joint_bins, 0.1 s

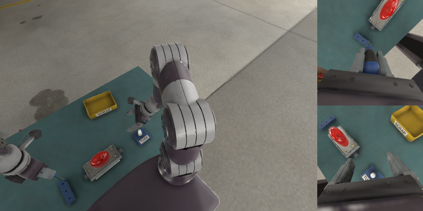R joints 29 5 63 101 85 43 13, 377 -195 169, 40 55 -73, 83 -56 3, 85. L joints -3 -2 30 116 3 37 118, 347 165 272, -1 -4 -100, -89 -46 2, 30. Torso joints 865. Base. Camera -4 -49 850, 43 -38 -82, -66 -75 0

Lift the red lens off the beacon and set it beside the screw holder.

109 128 129 128 131 122 128 231 145 128 128 129 129 126 135 57 128 128 128 128
